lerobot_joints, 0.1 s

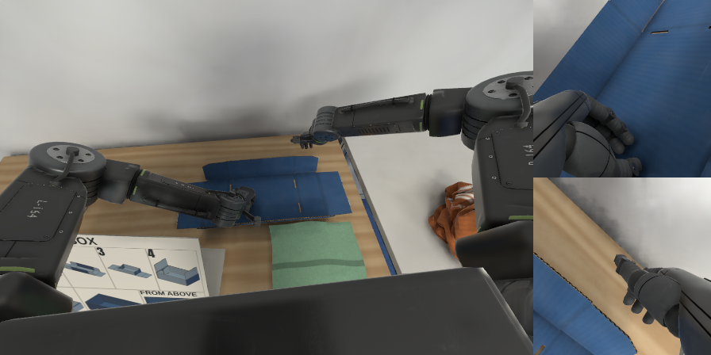R joints 92 39 -123 94 61 -46 73, 552 -188 99, -20 0 -98, 98 0 -20, 0, tips 54 80 67, 19 68 89, 4 71 93, -11 66 89, -27 87 86. L joints 74 24 -125 110 14 -58 101, 416 22 15, 0 0 -100, -92 38 0, 13, tips 13 -26 104, 18 -53 105, 4 -52 105, -10 -53 102, -24 -54 92. Torso joints 772. Base. Head -6 57. Camera 122 -8 648, 54 -5 -84, -10 -99 0
{"right_j1.pos": 92.3, "right_j2.pos": 39.3, "right_j3.pos": -123.2, "right_j4.pos": 94.4, "right_j5.pos": 60.5, "right_j6.pos": -46.4, "right_j7.pos": 72.7, "right_grip.pos": 0, "right_thumb_x.pos": 53.9, "right_thumb_y.pos": 80.4, "right_thumb_z.pos": 66.7, "right_index_x.pos": 19.0, "right_index_y.pos": 67.9, "right_index_z.pos": 88.5, "right_middle_x.pos": 3.6, "right_middle_y.pos": 71.1, "right_middle_z.pos": 93.2, "right_ring_x.pos": -11.5, "right_ring_y.pos": 66.2, "right_ring_z.pos": 89.0, "right_little_x.pos": -27.0, "right_little_y.pos": 86.7, "right_little_z.pos": 86.4, "left_j1.pos": 74.0, "left_j2.pos": 24.2, "left_j3.pos": -124.6, "left_j4.pos": 109.5, "left_j5.pos": 14.4, "left_j6.pos": -57.7, "left_j7.pos": 100.5, "left_grip.pos": 17, "left_thumb_x.pos": 12.8, "left_thumb_y.pos": -26.4, "left_thumb_z.pos": 104.3, "left_index_x.pos": 17.9, "left_index_y.pos": -52.7, "left_index_z.pos": 105.1, "left_middle_x.pos": 3.8, "left_middle_y.pos": -52.2, "left_middle_z.pos": 105.2, "left_ring_x.pos": -9.9, "left_ring_y.pos": -52.6, "left_ring_z.pos": 102.2, "left_little_x.pos": -23.6, "left_little_y.pos": -54.0, "left_little_z.pos": 91.8, "t1.pos": 771.8, "forward.pos": 0.0, "left.pos": 0.0, "turn_left.pos": 0.0, "pan.pos": -5.8, "tilt.pos": 57.3}

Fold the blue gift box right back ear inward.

{"right_j1.pos": 92.6, "right_j2.pos": 39.6, "right_j3.pos": -123.3, "right_j4.pos": 94.4, "right_j5.pos": 61.3, "right_j6.pos": -46.8, "right_j7.pos": 71.8, "right_grip.pos": 0, "right_thumb_x.pos": 54.0, "right_thumb_y.pos": 80.6, "right_thumb_z.pos": 67.1, "right_index_x.pos": 19.5, "right_index_y.pos": 67.9, "right_index_z.pos": 88.2, "right_middle_x.pos": 3.6, "right_middle_y.pos": 71.0, "right_middle_z.pos": 93.1, "right_ring_x.pos": -11.4, "right_ring_y.pos": 65.3, "right_ring_z.pos": 88.7, "right_little_x.pos": -27.1, "right_little_y.pos": 86.2, "right_little_z.pos": 87.2, "left_j1.pos": 73.4, "left_j2.pos": 24.0, "left_j3.pos": -124.8, "left_j4.pos": 108.8, "left_j5.pos": 13.8, "left_j6.pos": -57.4, "left_j7.pos": 100.7, "left_grip.pos": 21, "left_thumb_x.pos": 12.1, "left_thumb_y.pos": -22.6, "left_thumb_z.pos": 105.5, "left_index_x.pos": 17.9, "left_index_y.pos": -51.7, "left_index_z.pos": 106.1, "left_middle_x.pos": 2.8, "left_middle_y.pos": -52.2, "left_middle_z.pos": 105.2, "left_ring_x.pos": -9.9, "left_ring_y.pos": -52.7, "left_ring_z.pos": 102.2, "left_little_x.pos": -23.5, "left_little_y.pos": -53.4, "left_little_z.pos": 91.8, "t1.pos": 771.2, "forward.pos": 0.0, "left.pos": 0.0, "turn_left.pos": 0.0, "pan.pos": -5.7, "tilt.pos": 57.3}
